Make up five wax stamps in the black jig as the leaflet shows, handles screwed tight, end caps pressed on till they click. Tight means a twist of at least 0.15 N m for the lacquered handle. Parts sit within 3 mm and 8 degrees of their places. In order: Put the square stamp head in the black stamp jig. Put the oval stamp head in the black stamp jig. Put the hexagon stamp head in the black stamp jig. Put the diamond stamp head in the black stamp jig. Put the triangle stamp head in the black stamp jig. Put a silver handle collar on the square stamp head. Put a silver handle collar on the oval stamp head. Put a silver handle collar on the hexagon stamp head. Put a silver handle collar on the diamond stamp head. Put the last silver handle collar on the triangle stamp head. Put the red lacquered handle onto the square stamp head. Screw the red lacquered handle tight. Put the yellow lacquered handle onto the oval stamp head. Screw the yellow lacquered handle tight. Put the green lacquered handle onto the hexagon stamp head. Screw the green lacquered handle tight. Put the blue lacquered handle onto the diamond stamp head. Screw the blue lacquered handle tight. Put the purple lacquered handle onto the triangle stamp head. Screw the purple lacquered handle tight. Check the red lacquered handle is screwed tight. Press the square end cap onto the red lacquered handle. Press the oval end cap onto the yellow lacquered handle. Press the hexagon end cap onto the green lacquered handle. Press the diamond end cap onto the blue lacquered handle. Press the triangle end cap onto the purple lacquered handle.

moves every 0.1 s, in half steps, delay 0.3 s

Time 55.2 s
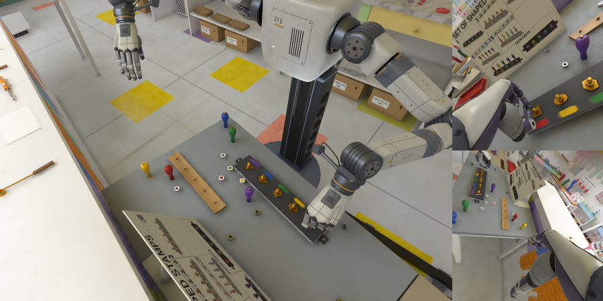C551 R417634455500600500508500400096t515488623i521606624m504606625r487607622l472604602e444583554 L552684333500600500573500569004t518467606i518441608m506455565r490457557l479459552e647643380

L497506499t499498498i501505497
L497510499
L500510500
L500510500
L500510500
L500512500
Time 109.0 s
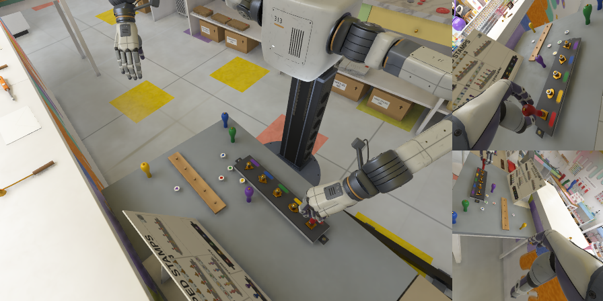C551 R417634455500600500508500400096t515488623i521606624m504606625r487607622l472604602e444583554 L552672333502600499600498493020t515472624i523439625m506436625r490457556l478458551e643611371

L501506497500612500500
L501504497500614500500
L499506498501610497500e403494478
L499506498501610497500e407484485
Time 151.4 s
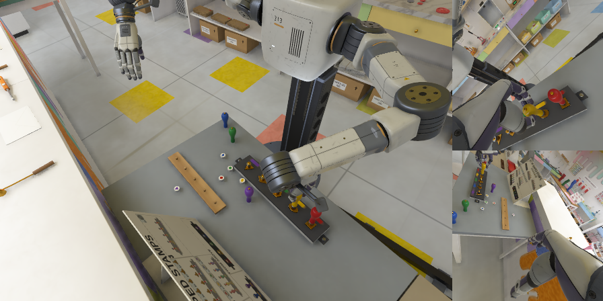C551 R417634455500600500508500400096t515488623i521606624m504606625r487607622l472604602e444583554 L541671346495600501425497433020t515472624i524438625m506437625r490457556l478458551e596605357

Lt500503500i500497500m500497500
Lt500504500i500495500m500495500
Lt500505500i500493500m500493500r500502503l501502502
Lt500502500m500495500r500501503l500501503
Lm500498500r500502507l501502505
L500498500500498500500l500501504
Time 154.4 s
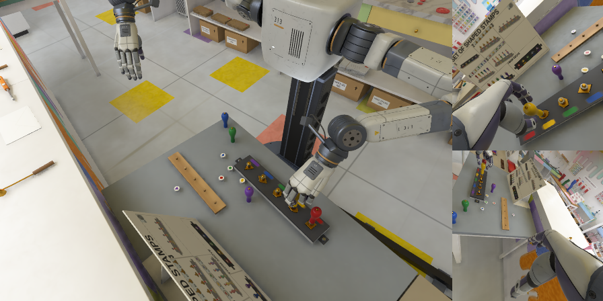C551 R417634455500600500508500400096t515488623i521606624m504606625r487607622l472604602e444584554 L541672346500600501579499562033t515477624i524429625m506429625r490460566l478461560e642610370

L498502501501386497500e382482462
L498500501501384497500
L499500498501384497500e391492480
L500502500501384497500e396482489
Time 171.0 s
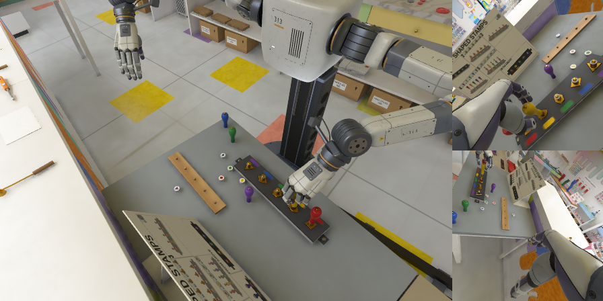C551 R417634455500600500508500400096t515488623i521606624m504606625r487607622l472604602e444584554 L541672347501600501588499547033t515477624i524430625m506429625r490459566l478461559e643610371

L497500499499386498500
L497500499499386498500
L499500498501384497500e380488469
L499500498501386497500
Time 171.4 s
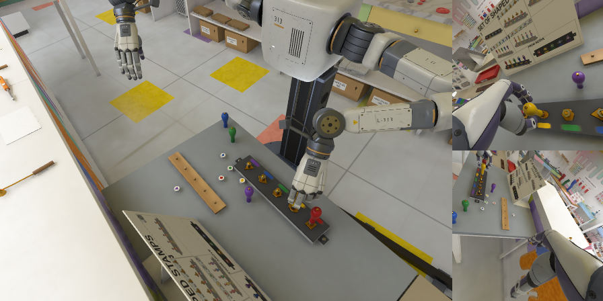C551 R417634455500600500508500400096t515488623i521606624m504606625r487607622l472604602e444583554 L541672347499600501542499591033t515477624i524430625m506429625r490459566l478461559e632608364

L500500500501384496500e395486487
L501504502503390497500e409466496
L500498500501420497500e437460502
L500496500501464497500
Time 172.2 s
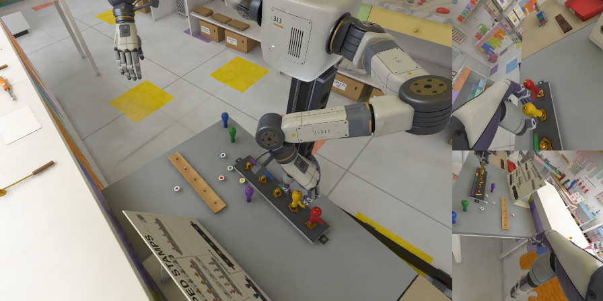C551 R417634455500600500508500400096t515488623i521606624m504606625r487607622l472604602e444583554 L541672346500600500414500550033t515477624i524430625m506429625r490459566l478461559e597601357

Li500504500m500505500
Lt500496500i500504500m500505500
L500500500t500496500i500504500m500505500
Lt500501500i500504500m500501500
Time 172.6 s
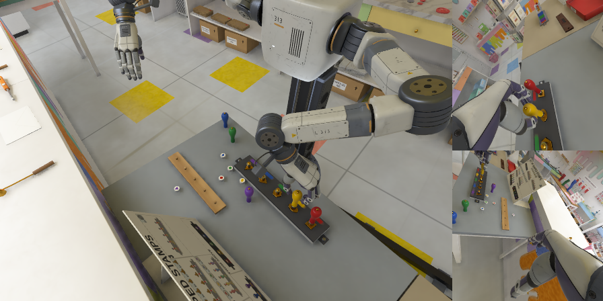C551 R417634455500600500508500400096t515488623i521606624m504606625r487607622l472604602e444583554 L541672346500600500413500550028t515475624i524432625m506432625r490459566l478461559e597601357

Lt501492498i499503499m500504498
Lt502480494i499507498m499509496r500500497l501499498
L500500500500502500500t502474491i498509497m499511495
L500502500500522500500t501481494i499507497m500509496l501499497
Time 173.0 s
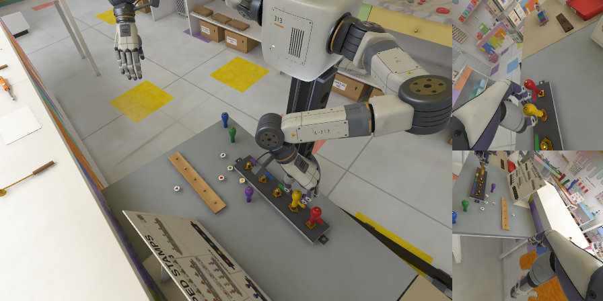C551 R417634455500600500508500400096t515488623i521606624m504606625r487607622l472604602e444583554 L541672346500600500413500550023t515473625i524436625m506435626r490459566l478461559e597601357

L502502499500548500500t501481494i499509497m500511496r500500497
L502502499500576500500t501480494i499510497l500500498
L502502499501598502500t501478493i498511497m500512496r500500497l500500498e573492508
L502502499501608502500t502475492i498512497m500513495r500500497l500500498
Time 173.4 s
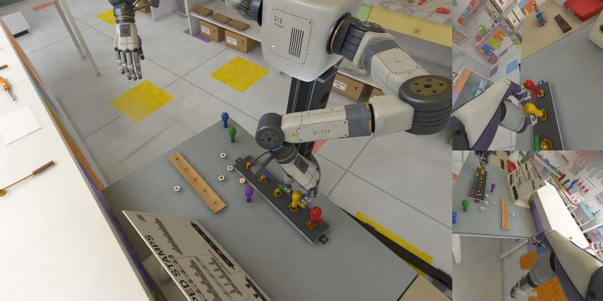C551 R417634455500600500508500400096t515488623i521606624m504606625r487607622l472604602e444583554 L541672346500600500416500555020t516470624i524436625m506436625r490459563l479460557e598601357

L502502499500610500500t502473490i498513496m500514494l500499498
L502504499500612500500r500499497l500499498e609520526
L502504499501612502500l500499498
L503504501501604502500r499499498l500499498
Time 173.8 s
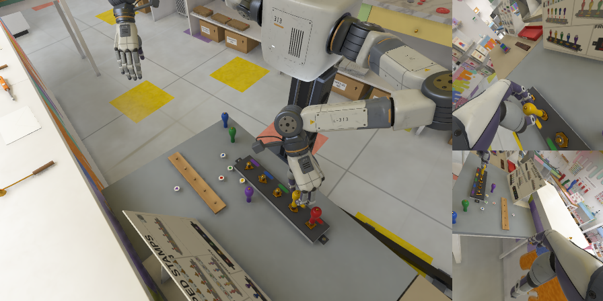C551 R417634455500600500508500400096t515488623i521606624m504606625r487607622l472604602e444584554 L541672346500600501466499594020t516471624i524437625m506436625r490459560l479460554e611600359

L502504499499600503500
L501502497501592502500
L502504499503586501500t502475491i498512496m499513495r500498499
L502504499503578501500e525506516
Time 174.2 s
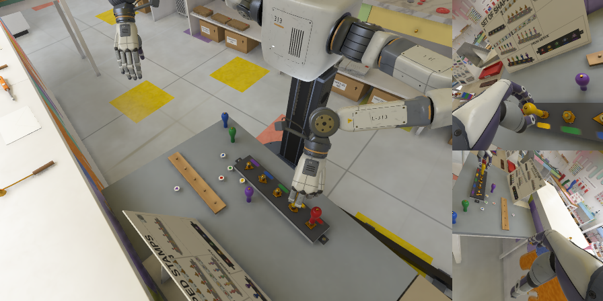C551 R417634455500600500508500400096t515488623i521606624m504606625r487607622l472604602e444583554 L541672347501600501535499594019t516471624i524437625m507436625r491459557l478459552e633605365

L501504497501574502500
L501504497501572502500t502476491i497511496m499512495
L501504497502572499500
L501504497502576499500t501477492
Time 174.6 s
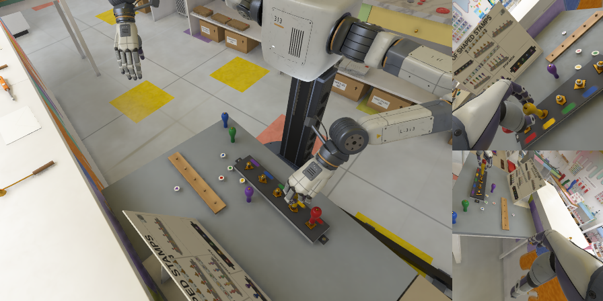C551 R417634455500600500508500400096t515488623i521606624m504606625r487607622l472604602e444583554 L541672347501600500588499547019t515471624i525437625m507436625r490457556l478458551e643609370

L499502498503582501500t501476491
L499502498503586501500t502474490i498513496m500514494
L499504498502596499500
L499504498502604499500
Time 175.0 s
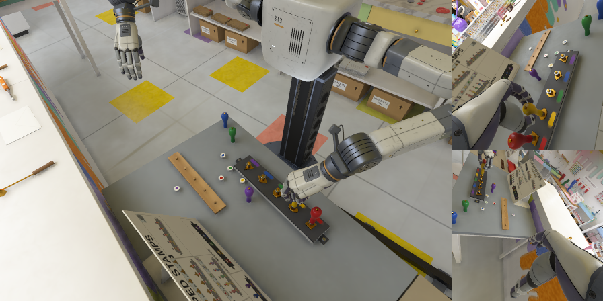C551 R417634455500600500508500400096t515488623i521606624m504606625r487607622l472604602e444583554 L541672346501600499600499496019t516470624i524436625m506436625r490457556l478458551e641608369

L499504498502608499500
L499502498501610497500
L499502498501600497500e402492476
L498502501501590497500
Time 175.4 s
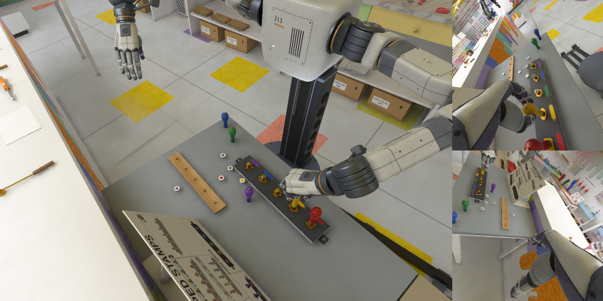C551 R417634455500600500508500400096t515488623i521606624m504606625r487607622l472604602e444583554 L541672346499600499575500434019t516470624i524436625m506436625r490457556l478458551e628608363

L500502500501580497500
L500502500501568497500t501475491
L499502498501558497500
L499502498499552498500e459494498
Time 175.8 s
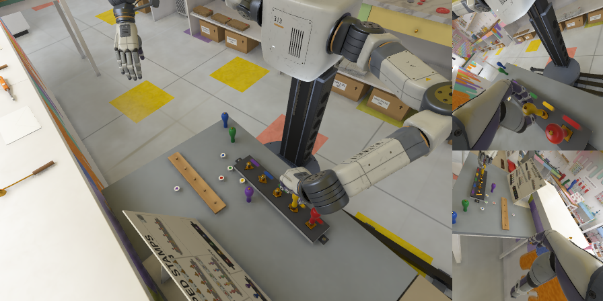C551 R417634455500600500508500400096t515488623i521606624m504606625r487607622l472604602e444583554 L541672346499600500512500401019t516470624i524436625m506436625r490457556l478458551e610607358

L500502500499542498500
L500502500499536498500t500475491i498512496m499513495
L499502498499530498500
L499502498499526498500
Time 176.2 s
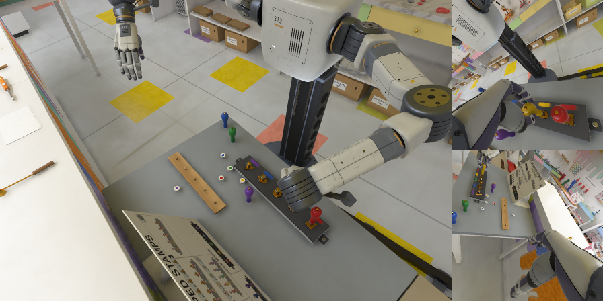C551 R417634455500600500508500400096t515488623i521606624m504606625r487607622l472604602e444583554 L541672346499600500469500405019t516470624i524436625m506436625r490457556l478458551e600607357

L500502500500522500500
L500502500500516500500
L499502498500504500500
L499502498499492498500t497475491i499513496
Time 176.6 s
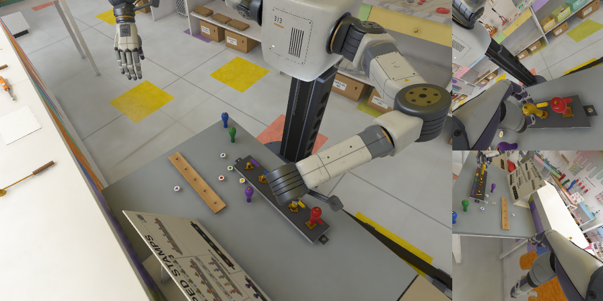C551 R417634455500600500508500400096t515488623i521606624m504606625r487607622l472604602e444583554 L541672346500600500448500414019t517470624i523436625m505436625r490457556l478458551e596606357

hold
hold
hold
Lt498487496i499506498m500506498
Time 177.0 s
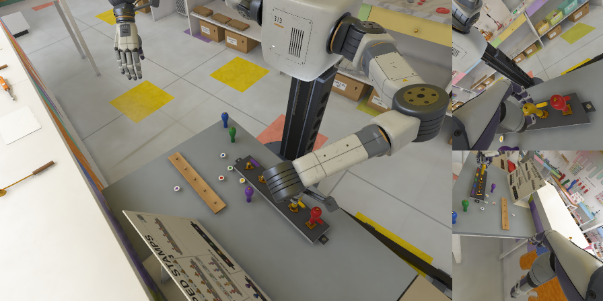C551 R417634455500600500508500400096t515488623i521606624m504606625r487607622l472604602e444583554 L541672346500600500445500417019t517470624i524436625m505437625r490457556l478458551e596606357

Lt501500500i499500500m500501500
Lt500502500i500498500m500498500
Lt500504500i500496500m500496500
L500502500t499510500i500490500m500489500r500501502l500501501
Lt498510500i500490500m501488499r500504504l500500503
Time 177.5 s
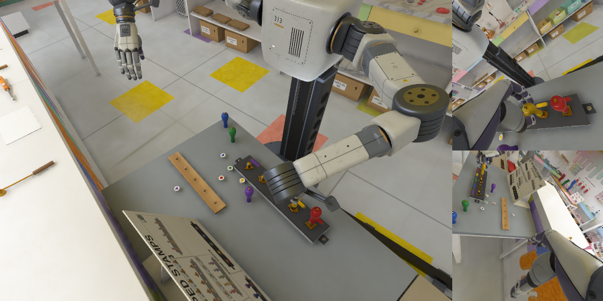C551 R417634455500600500508500400096t515488623i521606624m504606625r487607622l472604602e444583554 L541672346500600500446500416022t517472624i524435625m505436626r490457556l478458551e596607357

Lt498507500i499494500m501493500r500501505l500501504
Lt499502500r500501503l501503504
L500500500t499500500m500501500r500499504l501502505
Lm500501500
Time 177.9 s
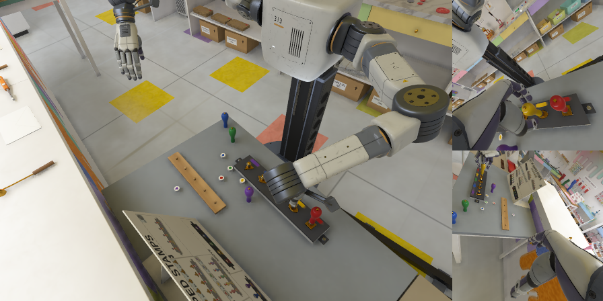C551 R417634455500600500508500400096t515488623i521606624m504606625r487607622l472604602e444583554 L541673346500600500446500416042t516481624i524425625m506424625r490459559l478459553e596607357

L500490500r500499503e503492501
L499472503500498500500r500500502l500500502e505482502
L489460517500486500500e505478502
L476460540500468500500r500501501
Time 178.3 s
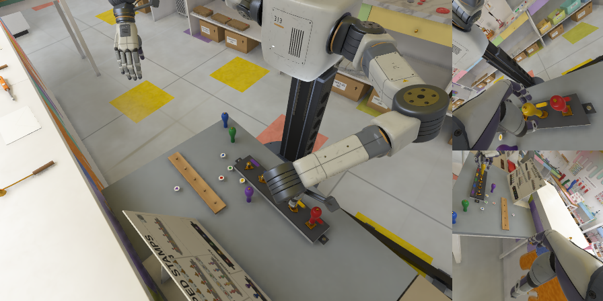C551 R417634455500600500508500400096t515488623i521606624m504606625r487607622l472604602e444583554 L541673346500600500446500416043t515482624i524425625m506424625r490459563l479461558e596607357

L462472565500448500500r500501501
L451486583503432501500
L444496592503424501500e530496502
L443500597500420500500e529492502
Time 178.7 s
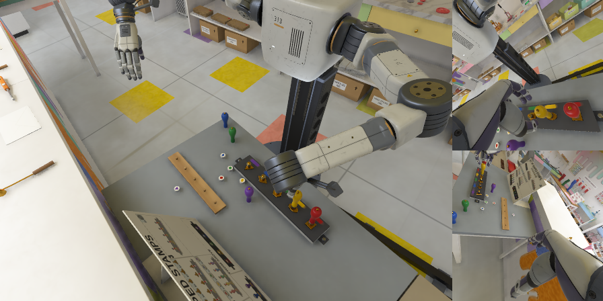C551 R417634455500600500508500400096t515488623i521606624m504606625r487607622l472604602e444583554 L538665352500600499460500409043t515482624i524425625m506425625r490459565l478461560e597603357

L442500598500420500500e533494503
L442500598501420502500e527492503
L441500596501420504500e517482505
L440500598501418504500e504472505
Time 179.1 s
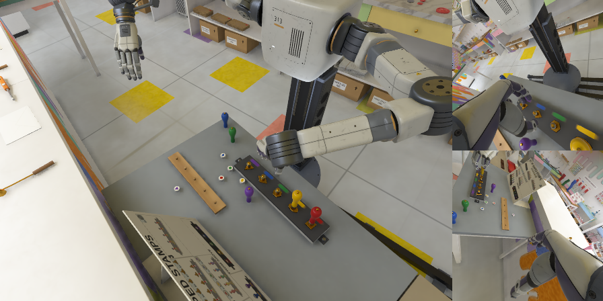C551 R417634455500600500508500400096t515488623i521606624m504606625r487607622l472604602e444583554 L526664371501600499513499401042t515482624i523425625m506425625r490460566l478461560e602602357

L444500592501424502500e488458507
L454498578501438502500e468438512
L459500570501444502500e454422519
L464498560499452503500e442410529
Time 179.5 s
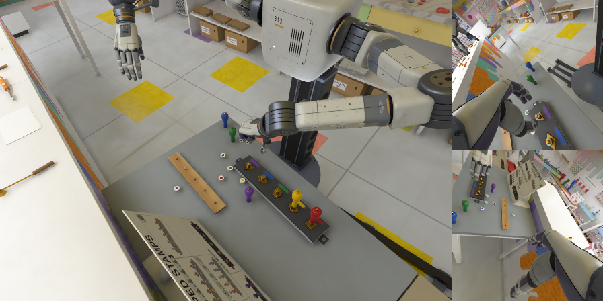C551 R417634455500600500508500400096t515488623i521606624m504606625r487607622l472604602e444583554 L514664390501600500565499424042t515482624i523425625m506425625r490460566l478461560e605598358

L470500551499460503500e437410538
L475500543501464502500e438420541
L478500540503468501500e447452530
L479502542500468500500e456496507
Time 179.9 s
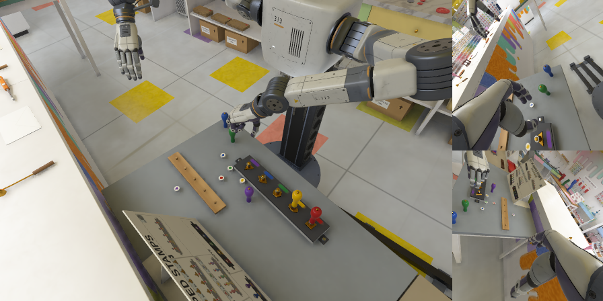C551 R417634455500600500508500400096t515488623i521606624m504606625r487607622l472604602e444583554 L506664404501600500589499454042t515482624i523425625m506425625r490460566l478461560e596583362

L475514547500462500500e450546486
L466530553500454500500e432576478
L471536542501462502500e432570488
L481534524501480502500
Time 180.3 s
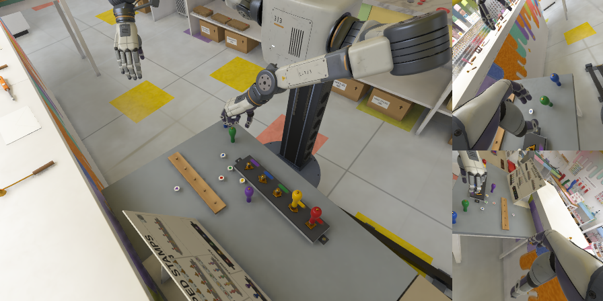C551 R417634455500600500508500400096t515488623i521606624m504606625r487607622l472604602e444583554 L501665413501600500597499476042t515482624i523425625m506425625r490460566l478461560e584573367

L494522506501492502500
L501510502
L502502499
hold
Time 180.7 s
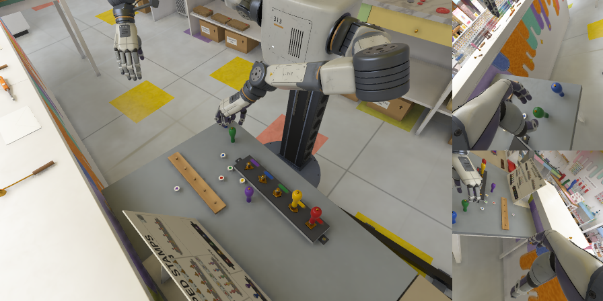C551 R417634455500600500508500400096t515488623i521606624m504606625r487607622l472604602e444583554 L496672420501600500600499497042t515482624i523425625m506425625r490460566l478461560e572585365

hold
hold
L500512500
L501522502
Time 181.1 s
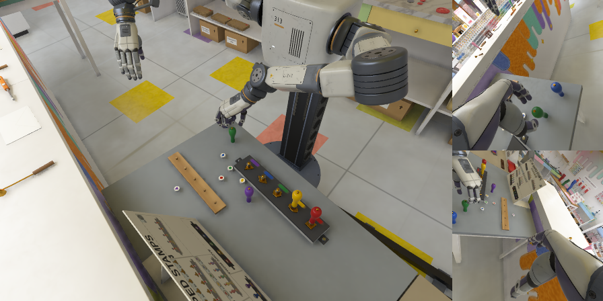C551 R417634455500600500508500400096t515488623i521606624m504606625r487607622l472604602e444583554 L496672420500600500600500498042t515482624i523425625m506425625r490460566l478461560e571587364

L501534502
L500540500
L500534500
L500522500
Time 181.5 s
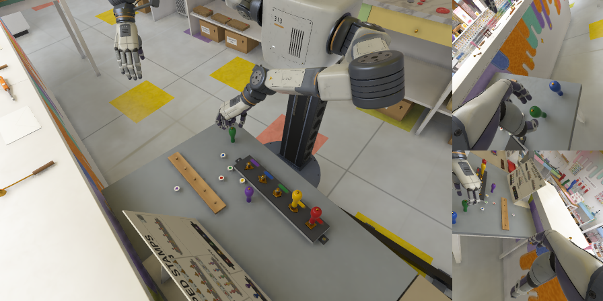C551 R417634455500600500508500400096t515488623i521606624m504606625r487607622l472604602e444583554 L496675420500600500600500498042t515482624i523425625m506425625r490460566l478461560e571589364

L500510500
hold
hold
hold
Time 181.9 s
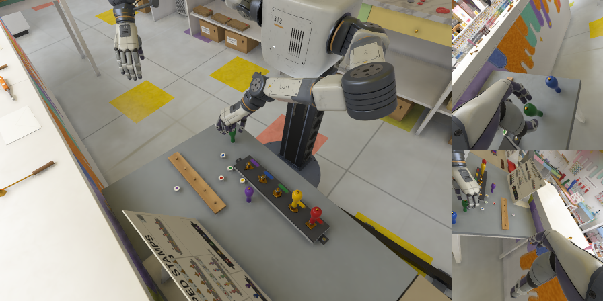C551 R417634455500600500508500400096t515488623i521606624m504606625r487607622l472604602e444583554 L496681420500600500600500498042t515482624i523425625m506425625r490460566l478461560e569595363

Lt500495500i500505500m500505500
hold
Lt500495500i500505500m500505500
Lt500496500i500505500m500505500
Lt500496500i500505500m500505500
Lt500496500i500505500m500505500
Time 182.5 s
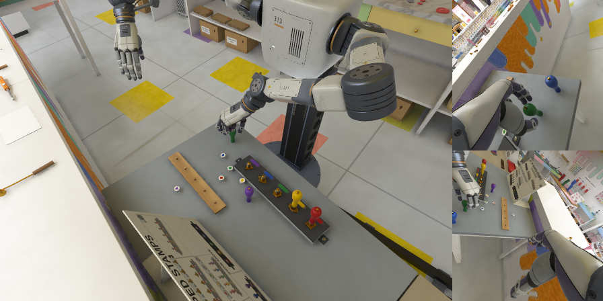C551 R417634455500600500508500400096t515488623i521606624m504606625r487607622l472604602e444583554 L496682420500600500600500498036t515479624i523428625m506428625r490460566l478461560e569596363

Lt500496500i500505500m500505500
Lt500495500i500505500m500505500
Lt499500500i500505500m500501500
Lt500494498i500502499m500503498l500500499
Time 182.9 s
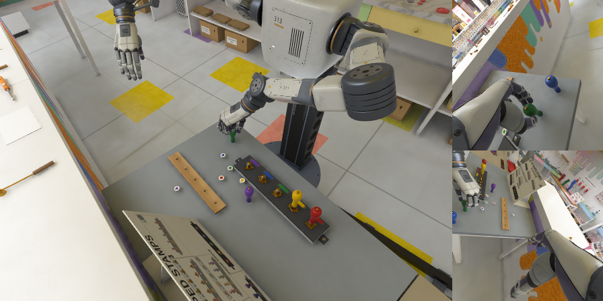C551 R417634455500600500508500400096t515488623i521606624m504606625r487607622l472604602e444583554 L496682420500600500600500498025t515474624i523434625m506434625r490460566l478461560e569596363

Lt501487496i499504498m500505497r500500498l501500497
Lt502481495i499505498m500507497r500500497
L500498500t502484496i499507498
L500494500m500508497r500500497l501500497
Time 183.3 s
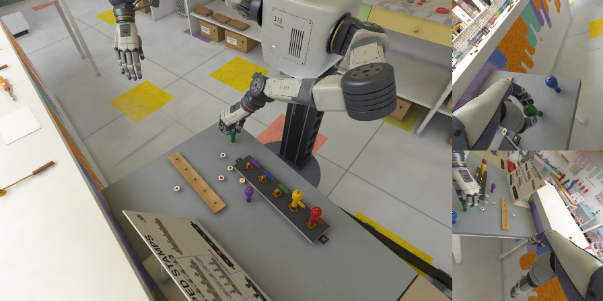C551 R417634455500600500508500400096t515488623i521606624m504606625r487607622l472604602e444583554 L496681420500600500600500498023t515474625i524438626m506436626r490460566l478461560e569596363

L500482500r500500497e500480506
L500468500e506466506
L505446492500490500500r500500497l500500498e519454506
L515424476500472500500e538444505
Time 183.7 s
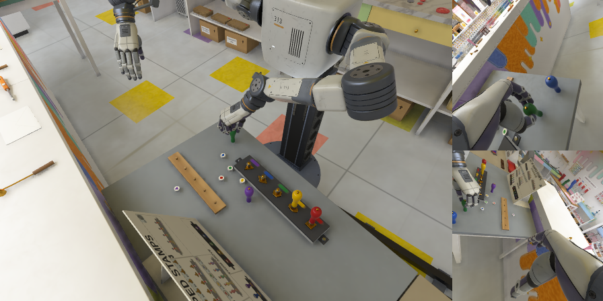C551 R417634455500600500508500400096t515488623i521606624m504606625r487607622l472604602e444583554 L496681420500600500600500498020t515471624i524437625m506436625r490460562l479461556e569595363

L525426453500448500500e547454502
L540454428499422498500r499499498l500499498e542472500
L548480415499404498500e527484499
L550494408499398498500e516494498
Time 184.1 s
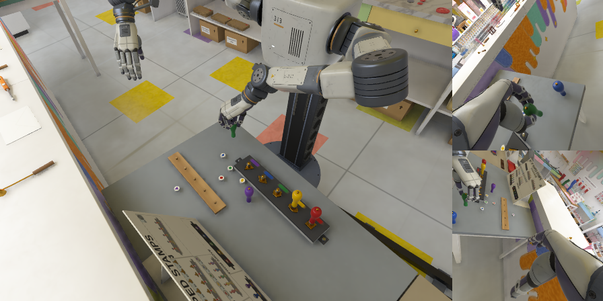C551 R417634455500600500508500400096t515488623i521606624m504606625r487607622l472604602e444583554 L496673419500600500600500503020t515471624i524437625m507436625r491460559l479461554e573586364

L549500406499394498500r500499499l500499499e506496500
L551502405499392498500e504502499
L553502404497394499500e505506496
L553502404497394499500r500498499l500499500e505508496
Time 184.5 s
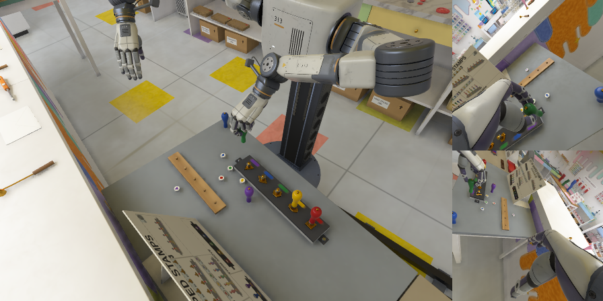C551 R417634455500600500508500400096t515488623i521606624m504606625r487607622l472604602e444583554 L506664402500600501577500564020t515471624i524437625m507436625r490459557l479460552e581582364

L551502405499394498500e507508495
L552502407499394498500e511512494
L549504412499400498500e514518491
L545506418499408498500e512518491
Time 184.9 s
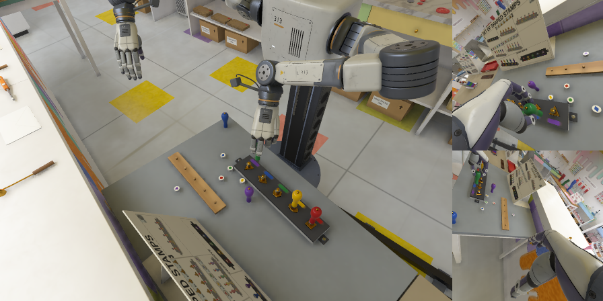C551 R417634455500600500508500400096t515488623i521606624m504606625r487607622l472604602e444583554 L517664382499600501511499599020t515471624i524437625m507436625r490458556l478459551e583583363

L533514439499432498500
L521522465499460498500
L508522487499484498500
L502512495
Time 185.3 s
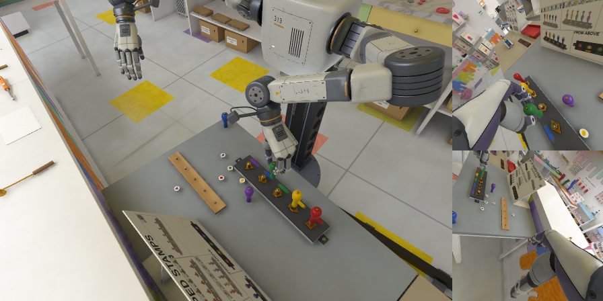C551 R417634455500600500508500400096t515488623i521606624m504606625r487607622l472604602e444583554 L527664364499600501444499583020t515471624i524437625m507436625r490457556l478458551e586586361

hold
L500500500
hold
L501502502
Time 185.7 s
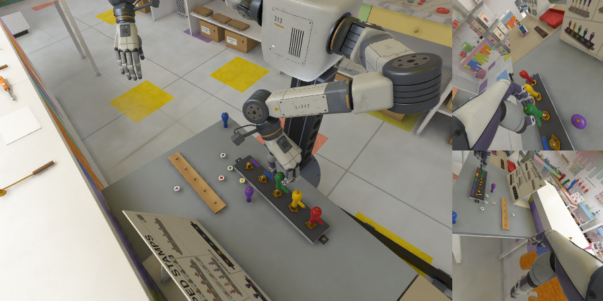C551 R417634455500600500508500400096t515488623i521606624m504606625r487607622l472604602e444583554 L530668360500600501429500571020t515471624i524437625m507436625r490457556l478458551e586589360

L501508502497500499500
L501510502
L501510502
L501508502
L500506500
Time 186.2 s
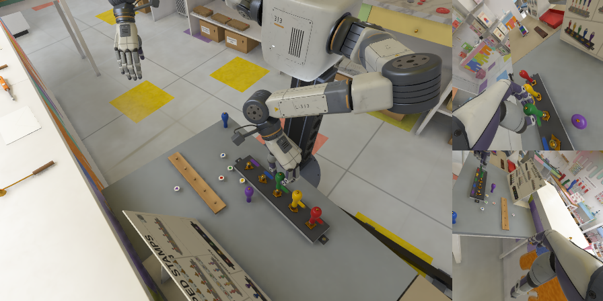C551 R417634455500600500508500400096t515488623i521606624m504606625r487607622l472604602e444583554 L530668360500600500429500571020t515471624i524437625m507436625r490457556l478458551e586590360

L500504500
L500504500
hold
hold
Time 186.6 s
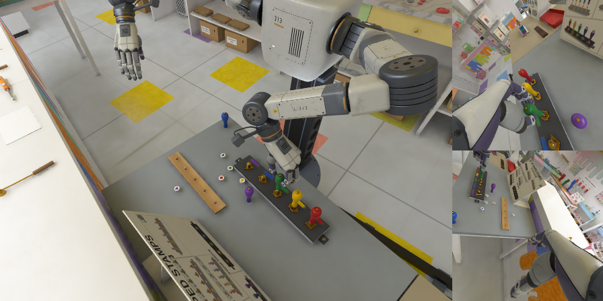C551 R417634455500600500508500400096t515488623i521606624m504606625r487607622l472604602e444583554 L531670360501600499429501571020t515471624i524437625m507436625r490457556l478458551e585590360

L499500498
L499494498t502485496i498508498
L500490500
L500486500
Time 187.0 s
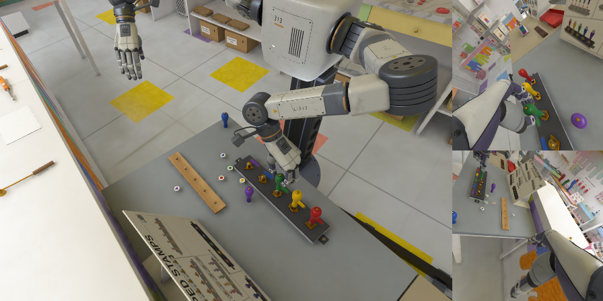C551 R417634455500600500508500400096t515488623i521606624m504606625r487607622l472604602e444583554 L531670360501600499429501571020t515471624i524437625m507436625r490457556l478458551e585591360

hold
L500496500
hold
hold
